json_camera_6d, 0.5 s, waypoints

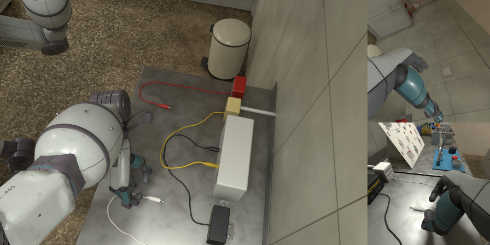R -112 187 796, 41 60 69, -34 80 -49, 12, tips 24 35 133, 26 81 135, 9 55 93. L -158 -459 781, 94 21 -28, -34 68 -65, 119, tips 21 13 152, 30 -130 154, 6 -130 154. Camera 823, 4 -52 -85
{"right": {"position": [-0.112, 0.187, 0.796], "rotation": [0.844, 0.036, -0.536, -0.345, 0.801, -0.489], "gripper": 0.012, "thumb": [0.024, 0.035, 0.133], "index": [0.026, 0.081, 0.135], "middle": [0.009, 0.055, 0.093]}, "left": {"position": [-0.158, -0.459, 0.781], "rotation": [-0.059, -0.705, -0.707, -0.345, 0.679, -0.648], "gripper": 0.119, "thumb": [0.021, 0.013, 0.152], "index": [0.030, -0.130, 0.154], "middle": [0.006, -0.130, 0.154]}}

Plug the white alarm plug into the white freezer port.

{"right": {"position": [-0.120, 0.195, 0.798], "rotation": [0.847, 0.039, -0.531, -0.348, 0.795, -0.497], "gripper": 0.012, "thumb": [0.024, 0.035, 0.133], "index": [0.026, 0.082, 0.135], "middle": [0.009, 0.055, 0.092]}, "left": {"position": [-0.157, -0.459, 0.781], "rotation": [-0.058, -0.705, -0.707, -0.344, 0.679, -0.649], "gripper": 0.119, "thumb": [0.021, 0.013, 0.152], "index": [0.030, -0.130, 0.154], "middle": [0.006, -0.130, 0.154]}}
